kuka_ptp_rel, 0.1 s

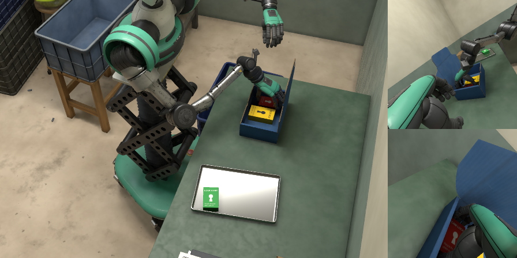R joints 42 7 -61 93 6 -85 56, 477 81 883, 0 0 -100, 99 10 0, 72, tips 15 3 125, 21 90 126, 4 91 125, -13 91 122, -27 85 110. L joints -22 69 23 114 125 -57 -56, 395 271 1016, 10 -43 -90, -50 76 -42, 45, tips 15 -17 124, 21 -77 125, 4 -77 125, -12 -77 121, -28 -79 109. Torso joints 311. Base. Camera 776 -1335 2409, -27 58 -77, 92 39 -3

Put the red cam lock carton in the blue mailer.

R: PTP_REL {A1 -0.02, A2 -0.01, A3 -0.01, A4 -0.09, A5 -0.02, A6 0.09, A7 0.00}
R: GRIP(74.6)
R: SET_index({index_x 0.0, index_y 1.2, index_z 0.0})
R: SET_middle({middle_x 0.0, middle_y 1.2, middle_z 0.0})
R: SET_ring({ring_x 0.0, ring_y 1.3, ring_z -0.2})
L: GRIP(44.9)
